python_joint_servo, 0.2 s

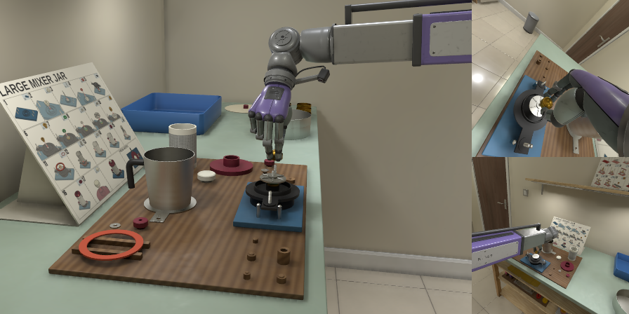R joints 11 84 132 37 -86 -94, 654 -3 131, 0 0 -100, 18 98 0, 19, tips 15 30 122, 24 64 123, 7 64 122, -8 28 65, -17 31 56. Torso joints 694. Base. Camera 600 928 406, 14 -94 -30, -99 -15 2
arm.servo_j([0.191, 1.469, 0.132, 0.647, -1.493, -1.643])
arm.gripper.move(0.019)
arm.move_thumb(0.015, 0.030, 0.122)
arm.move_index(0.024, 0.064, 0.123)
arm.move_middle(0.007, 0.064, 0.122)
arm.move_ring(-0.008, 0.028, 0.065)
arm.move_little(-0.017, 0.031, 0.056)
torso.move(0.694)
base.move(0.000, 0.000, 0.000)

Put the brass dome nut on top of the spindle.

arm.servo_j([0.174, 1.461, 0.143, 0.643, -1.532, -1.700])
arm.gripper.move(0.004)
arm.move_thumb(0.017, 0.045, 0.117)
arm.move_index(0.023, 0.055, 0.121)
arm.move_middle(0.006, 0.057, 0.120)
arm.move_ring(-0.008, 0.028, 0.063)
arm.move_little(-0.016, 0.031, 0.057)
